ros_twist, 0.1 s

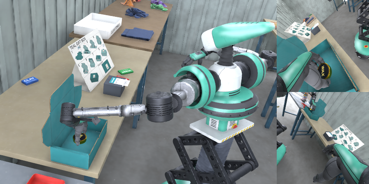R 422 -220 950, 4 17 -98, 26 95 18, 86, tips 15 -4 125, 21 97 126, 4 97 126, -12 98 121, -27 98 106. L 222 662 897, 1 -2 -100, -71 70 -2, 52, tips 15 -10 124, 21 -76 125, 4 -77 125, -12 -71 122, -27 -90 109. Base. Camera -612 1100 1683, 65 -57 -50, -60 -79 12

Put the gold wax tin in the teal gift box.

right_twist: {linear: {x: 0.000, y: 0.000, z: 0.000}, angular: {x: 0.00, y: 0.00, z: 0.00}}
right_gripper: {position: 0.087}
right_thumb: {thumb_x: 0.000, thumb_y: 0.000, thumb_z: 0.000}
right_index: {index_x: 0.000, index_y: 0.000, index_z: 0.000}
right_middle: {middle_x: 0.000, middle_y: 0.000, middle_z: 0.000}
right_ring: {ring_x: 0.000, ring_y: 0.000, ring_z: 0.000}
right_little: {little_x: 0.000, little_y: 0.000, little_z: 0.000}
left_twist: {linear: {x: 0.019, y: 0.012, z: -0.181}, angular: {x: 0.00, y: 0.00, z: 0.00}}
left_gripper: {position: 0.037}
left_thumb: {thumb_x: 0.000, thumb_y: 0.000, thumb_z: 0.000}
left_index: {index_x: 0.000, index_y: 0.000, index_z: 0.000}
left_middle: {middle_x: 0.000, middle_y: 0.000, middle_z: 0.000}
left_ring: {ring_x: 0.000, ring_y: 0.000, ring_z: 0.000}
left_little: {little_x: 0.000, little_y: 0.000, little_z: 0.000}
cmd_vel: {linear: {x: 0.000, y: 0.000}, angular: {z: 0.00}}
